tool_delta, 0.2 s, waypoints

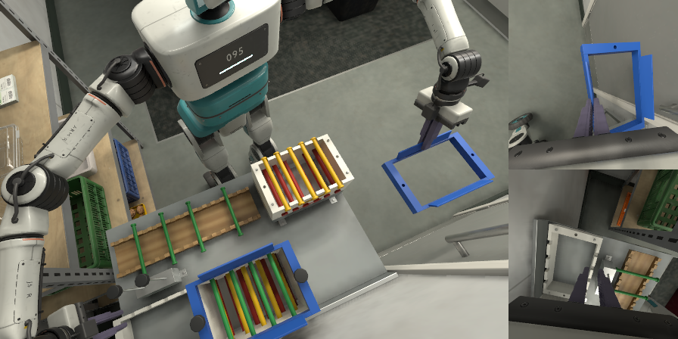R -387 752 -120, 14 99 8, -49 0 87, 21. L 497 733 368, 13 94 -32, 36 -34 -87, 5. Base. Camera 912, -4 93 37, 100 4 0

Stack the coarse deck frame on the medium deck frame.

R507503547502500508500 L500500499499500500495 B500500500
